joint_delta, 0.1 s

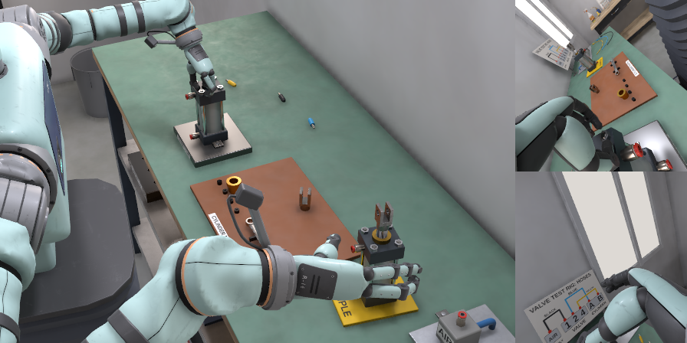R joints -26 77 43 129 70 -52 124, 410 -418 491, 72 57 -39, 63 -77 4, 81, tips 13 -10 103, 18 89 104, 3 90 105. L joints 4 64 0 79 127 -93 -48, 369 486 164, 0 0 -100, -46 89 0, 11, tips 15 -22 91, 14 -56 92, 5 -36 62. Torso joints 427. Base. Camera 161 -938 1066, 18 76 -62, 97 -25 -3

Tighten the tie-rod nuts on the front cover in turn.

L489499506510487520512500t500500500i500500500m500500500
